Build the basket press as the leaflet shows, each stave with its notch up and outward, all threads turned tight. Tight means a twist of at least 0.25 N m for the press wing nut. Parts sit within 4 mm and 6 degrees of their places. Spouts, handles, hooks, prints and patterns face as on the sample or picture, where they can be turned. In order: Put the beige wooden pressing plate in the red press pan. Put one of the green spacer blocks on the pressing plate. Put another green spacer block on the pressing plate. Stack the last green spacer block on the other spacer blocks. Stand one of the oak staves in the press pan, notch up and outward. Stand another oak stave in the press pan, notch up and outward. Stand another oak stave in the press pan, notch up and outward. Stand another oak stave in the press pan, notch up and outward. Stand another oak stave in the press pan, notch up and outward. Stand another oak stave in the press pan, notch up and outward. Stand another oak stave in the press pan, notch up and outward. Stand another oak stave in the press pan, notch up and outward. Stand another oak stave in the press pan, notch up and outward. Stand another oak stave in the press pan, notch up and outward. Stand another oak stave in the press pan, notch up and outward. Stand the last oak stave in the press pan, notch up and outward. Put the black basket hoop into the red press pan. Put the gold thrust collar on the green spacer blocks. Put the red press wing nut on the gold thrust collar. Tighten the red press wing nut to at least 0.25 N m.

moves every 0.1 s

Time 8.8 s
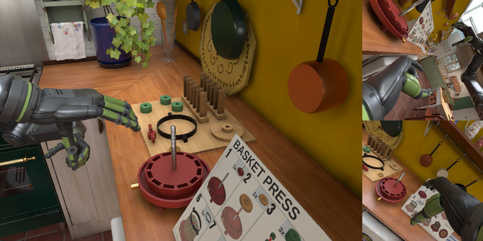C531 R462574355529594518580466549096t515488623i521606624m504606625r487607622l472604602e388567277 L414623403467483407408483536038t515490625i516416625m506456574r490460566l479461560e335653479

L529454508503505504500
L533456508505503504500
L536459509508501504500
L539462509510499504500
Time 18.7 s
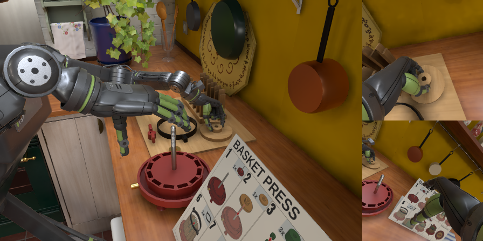C531 R485574357532594512588466534096t515488623i521606624m504606625r487607622l472604602e398567293 L531642473522591464415500447021t515478625i515427626m506456574r490460566l479461560e433610516

Lt501481495i502521495l500500497
L499499501t501480494i502521494m500500497r500500497
Lt502479494i503521494m500500497r500500497l501500497
L499498501m500500497r500500497
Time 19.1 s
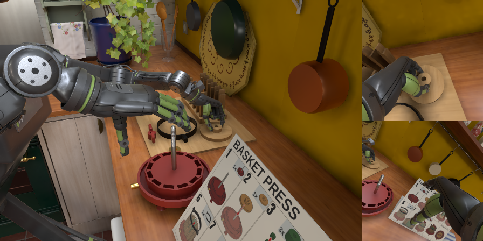C531 R485574357531594512588466534096t515488623i521606624m504606625r487607622l472604602e398567293 L531642473522591464415500447019t515477624i515429625m507456571r490460563l479461557e433610516

L499491501m500500497r500500497l501499498
L498482500m500500497r500500497l500500498
L495470495
L491461487m500500497r500499497l500500498
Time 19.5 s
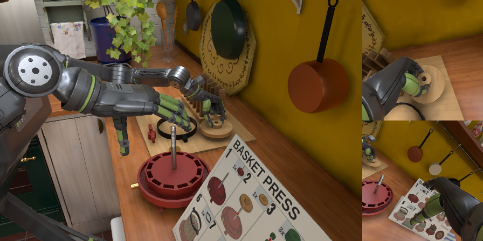C531 R485574357531594512588466535096t515488623i521606624m504606625r487607622l472604602e398567293 L530636472523591464415500447019t515477624i516429625m507456567r490460559l479460554e434608517

L485455476e511483494
L480453468m500500497l500499498e513481490
L476454463
L474456459m500499498r499499499l500499499
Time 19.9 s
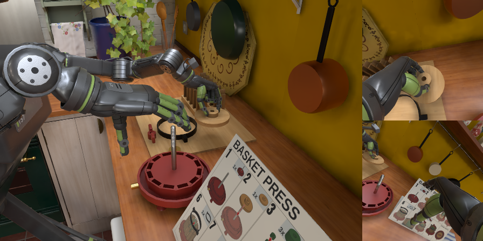C531 R485573357532594512588466534096t515488623i521606624m504606625r487607622l472604602e398567293 L525619461523591464415500447019t515477624i516429625m507456564r490459557l479460552e438601513

L473458457
L472460457
L472461457r500498500l500499500
L472461456e514476466
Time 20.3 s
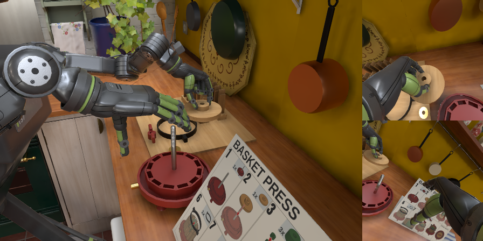C531 R485574357531594512588466534096t515488623i521606624m504606625r487607622l472604602e398567293 L513600440523591464415500447019t515477624i516429625m507455562r490458556l478459551e445594502

L472462455e512465470
L471464455e509454475
L470466454e505444474
L469472453499501501500e501446472
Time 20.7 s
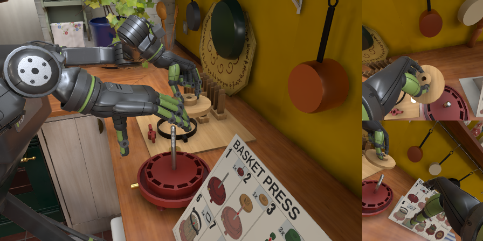C531 R485574357531594512588466534096t515488623i521606624m504606625r487607622l472604602e398567293 L501585419523591465416501446019t515477624i516429625m507455562r490457556l478458551e450575490

L471486457e497455475
L476502465e495466480
L486513480500500500500e496481489
L494515493
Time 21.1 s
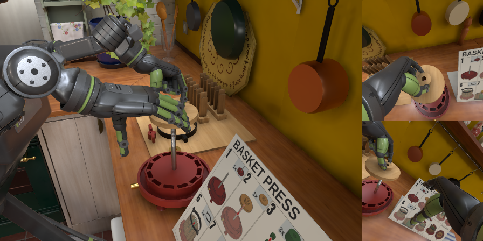C531 R485574357531594512588466534096t515488623i521606624m504606625r487607622l472604602e399567294 L493583404523591464415500447019t515477624i516429625m507455562r490457556l478458551e449560481

L498510501
hold
L499499502
hold
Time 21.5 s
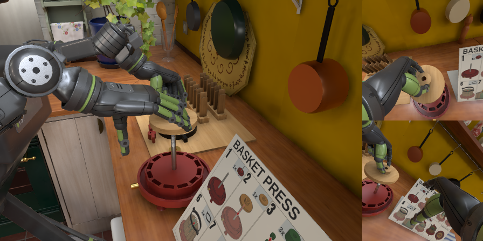C531 R485574357531594512588466535096t515488623i521606624m504606625r487607622l472604602e399567294 L492587403523591464415500447019t515477624i516429625m507455562r490457556l478458551e449561482

hold
hold
L499503500
L498507499
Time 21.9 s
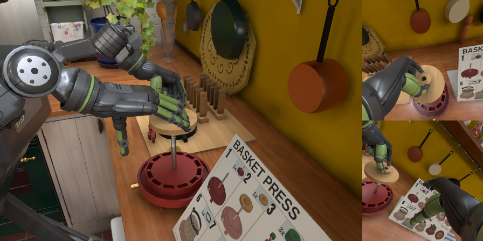C531 R485574357532594512588466534096t515488623i521606624m504606625r487607622l472604602e399567294 L492588403523591464415500447019t515477624i516429625m507455562r490457556l478458551e449562481

L498508499
L498508500
L498511501
L498516502
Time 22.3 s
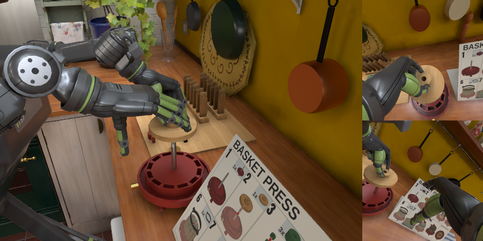C531 R485574357531594512588466534096t515488623i521606624m504606625r487607622l472604602e399567294 L492592402523591464415500447019t515477624i516429625m507455562r490457556l478458551e450565481

L499524502t504479494i502521494
L499530502e502515501
L499534501e502517500
L499534501e501517502
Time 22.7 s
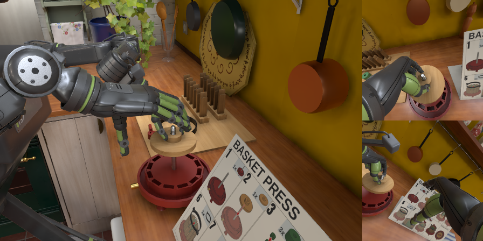C531 R485574357531594512588466534096t515488623i521606624m504606625r487607622l472604602e398567294 L492605402523591464415500447019t517477624i515429625m507455562r490457556l478458551e450571482

Re500500500 L499534502500500501500
L498534502t502479494
L499528501
L498528501
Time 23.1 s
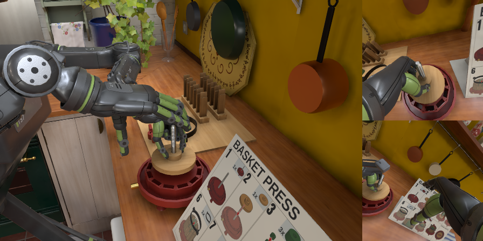C531 R485574357531594512588466534096t515488623i521606624m504606625r487607622l472604602e398567293 L492620403522591464415499447019t517477624i515429625m507455562r490457556l478458551e451578483

L498518501t501479495
L498510501
L499504501
hold
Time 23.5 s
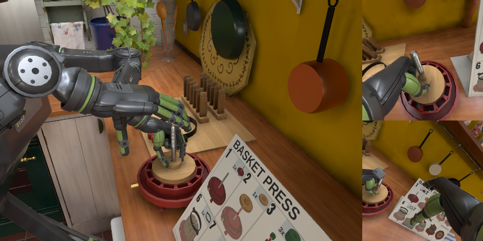C531 R485574357531594512588466534096t515488623i521606624m504606625r487607622l472604602e398567293 L492626402522591464415500447020t516477624i515429625m507455562r490457556l478458551e451582483

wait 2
Lt501484496i502516496
Lt500494499i500505499
Lt500501500i500499500
Lt500503500i500497500
Lt500505500i500495500
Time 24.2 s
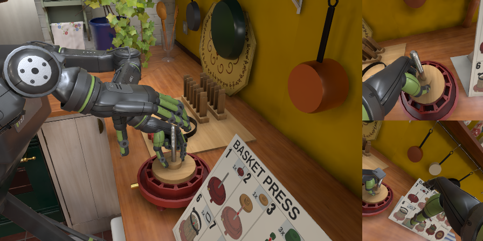C531 R485574357531594512588466534096t515488623i521606624m504606625r487607622l472604602e398567294 L492626403522591464415499447023t516479624i515427625m507455562r490457556l478458551e451582483

Lt499517499i500483500m500501505r500502503l501502502
Lt499514500i500487500m500501506r500501503l500501503
Lm500500506r500502506l501502505
Lt500502500m500500506r500501503
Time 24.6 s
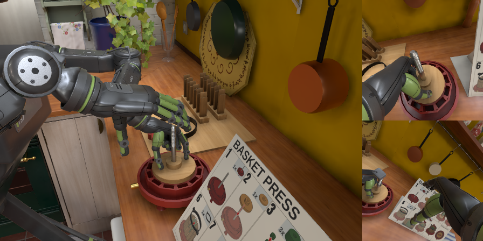C531 R485574357531594512588466535096t515488623i521606624m504606625r487607622l472604602e398567294 L492626403522591464415499447044t515494624i515413625m507456569r490459561l478460555e451582483

Lm500500506r500500502l500500502
Lr500500502l500500502
hold
L498497502r500500502
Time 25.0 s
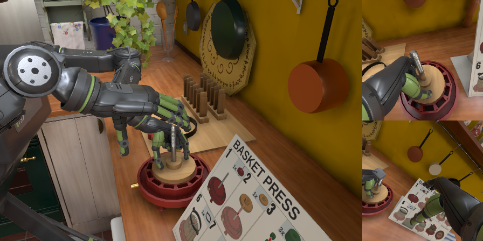C531 R485574357531594512588466534096t515488623i521606624m504606625r487607622l472604602e398567294 L492626403522591464415499447044t515494624i515413625m507456574r490459563l478461558e451582483

L497491505r500500502l500500502
L495483509
L494476520500499500500l501500501
L495474533500497500500r500501501
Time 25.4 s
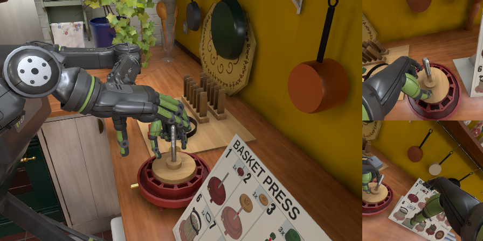C531 R485574357531594512588466534096t515488623i521606624m504606625r487607622l472604602e398567294 L490619408522591464416499446044t515494624i515413625m507456574r490459565l479461559e450579487

L497484549500492500500e495492536
L500496560500487500500e493498541
L502504565500483500500e490502541
L503508565501482500500e488504539
